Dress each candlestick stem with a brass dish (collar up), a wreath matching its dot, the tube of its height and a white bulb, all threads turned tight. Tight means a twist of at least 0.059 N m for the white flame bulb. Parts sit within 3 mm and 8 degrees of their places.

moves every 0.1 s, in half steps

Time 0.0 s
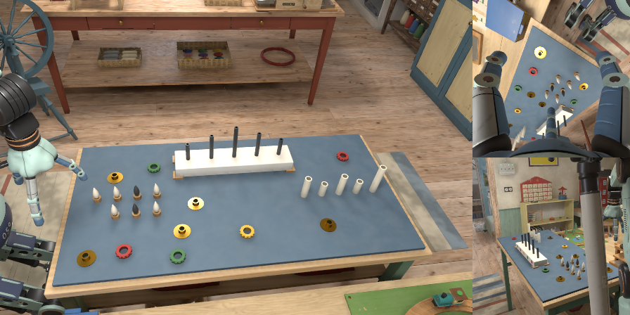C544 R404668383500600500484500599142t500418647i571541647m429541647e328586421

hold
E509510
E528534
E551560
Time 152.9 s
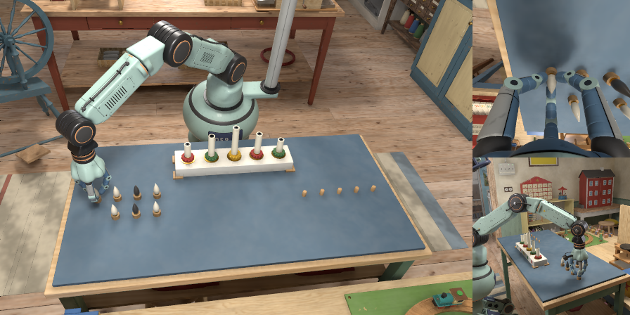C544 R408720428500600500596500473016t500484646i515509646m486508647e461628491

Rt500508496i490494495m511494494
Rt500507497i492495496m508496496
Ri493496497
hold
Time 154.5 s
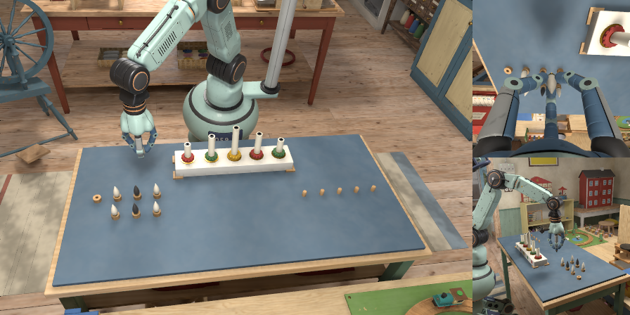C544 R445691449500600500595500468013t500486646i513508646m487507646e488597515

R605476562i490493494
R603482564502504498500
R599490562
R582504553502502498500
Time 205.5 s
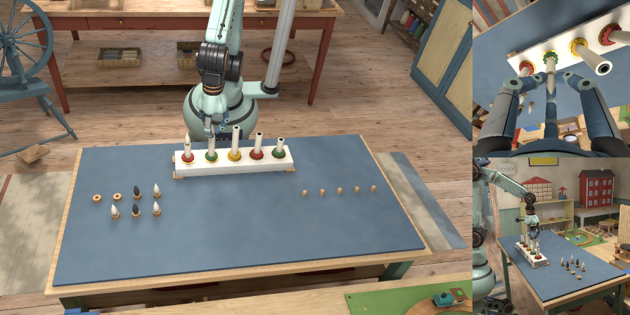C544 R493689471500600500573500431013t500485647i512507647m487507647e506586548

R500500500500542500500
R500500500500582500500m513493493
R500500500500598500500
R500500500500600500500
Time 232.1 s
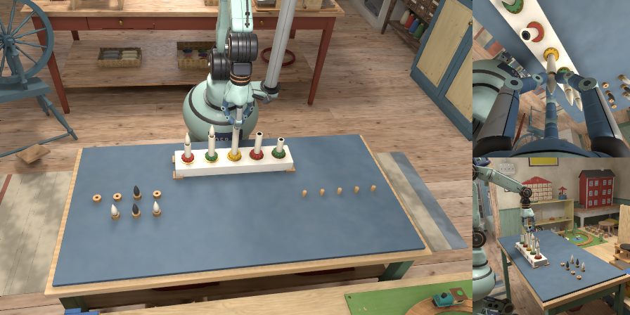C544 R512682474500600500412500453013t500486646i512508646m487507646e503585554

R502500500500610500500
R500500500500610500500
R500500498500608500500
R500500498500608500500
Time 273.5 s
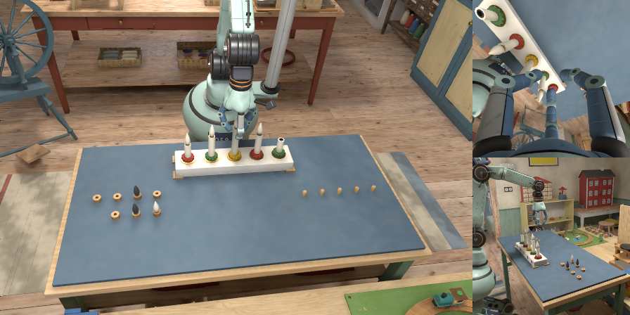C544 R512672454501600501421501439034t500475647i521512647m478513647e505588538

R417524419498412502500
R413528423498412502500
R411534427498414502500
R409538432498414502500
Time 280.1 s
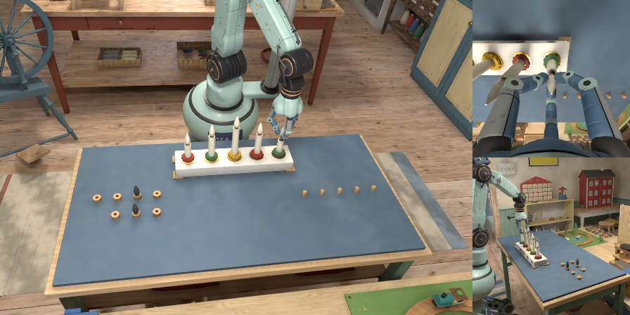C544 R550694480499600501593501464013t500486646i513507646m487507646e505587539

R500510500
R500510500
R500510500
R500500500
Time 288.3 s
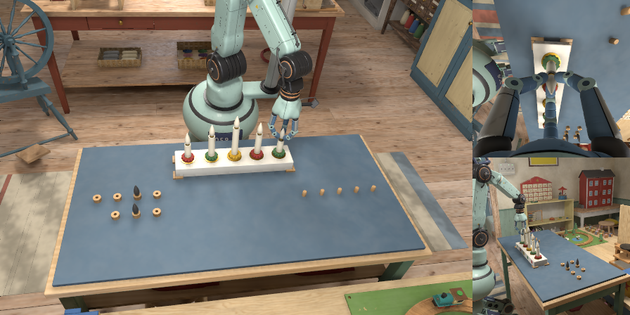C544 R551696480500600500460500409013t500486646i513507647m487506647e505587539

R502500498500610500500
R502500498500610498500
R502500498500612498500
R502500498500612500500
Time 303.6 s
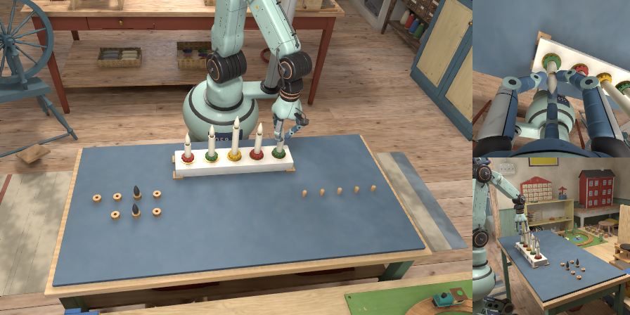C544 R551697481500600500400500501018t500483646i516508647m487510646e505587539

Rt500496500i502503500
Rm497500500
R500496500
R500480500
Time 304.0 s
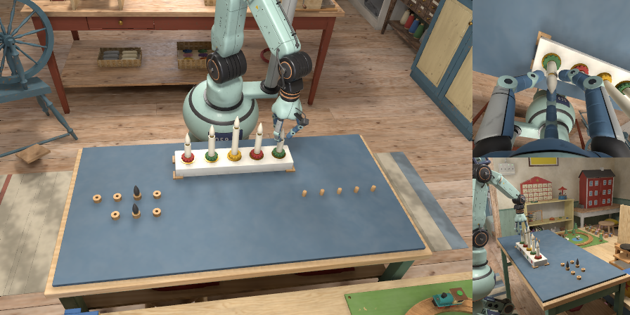C544 R551697481500600500400500502028t500478647i519511647m481511647e505587539

R500460500t500493500i506503500m494503500
R500440500t500481500i516509500m484510500
R500426498t500480500i517510500m483510500
R502412490
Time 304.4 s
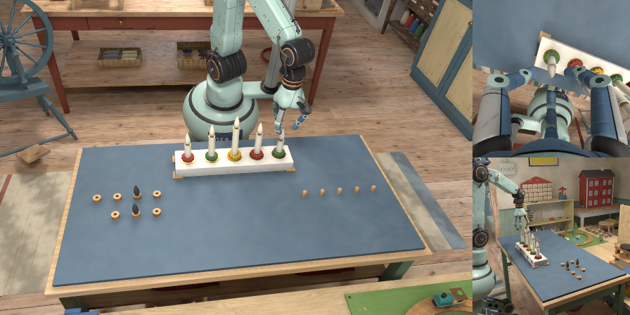C544 R551687480500600499400500502049t500466647i528516647m472516647e502586544

R505406476
R508410454
R509426436
R513448419
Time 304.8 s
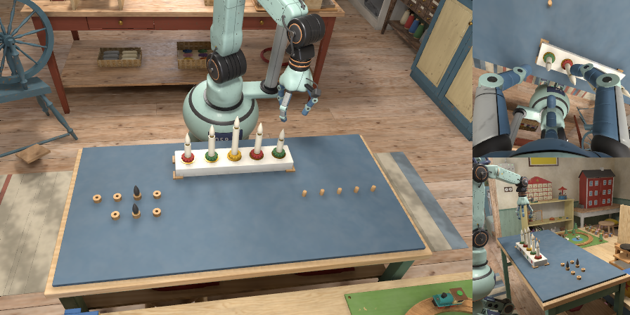C544 R552665471500600500400500502069t500457647i537521647m463521647e503587542

R515470415
R511488431
R506498456
R503500480
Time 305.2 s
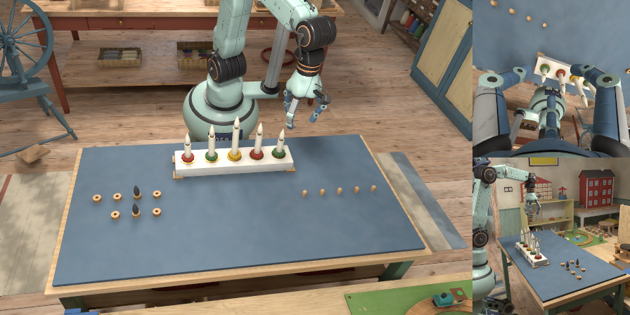C544 R555661457500600500400500502070t500457647i537521647m463521647e510590531

R502500494
hold
hold
hold
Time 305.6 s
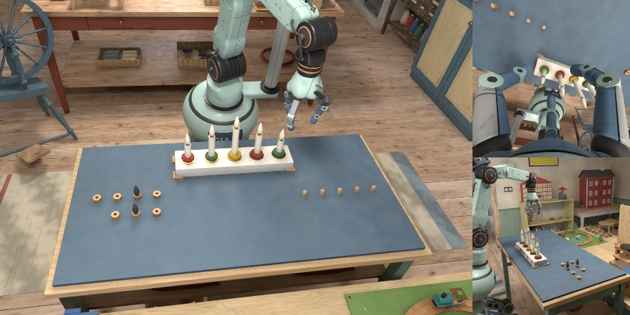C544 R555661456500600500400500502070t500457647i537521647m463521647e510590531

hold
hold
hold
hold
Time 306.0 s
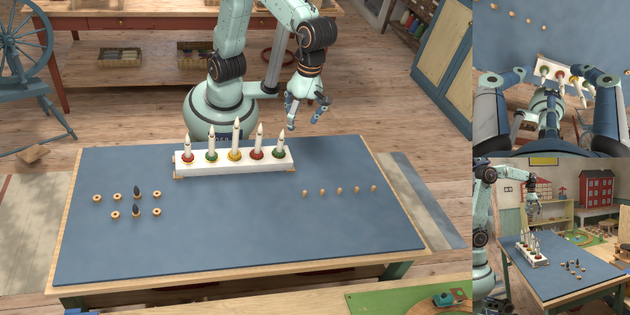C544 R555661456500600500400500502070t500457647i537521647m463521647e510590531

done
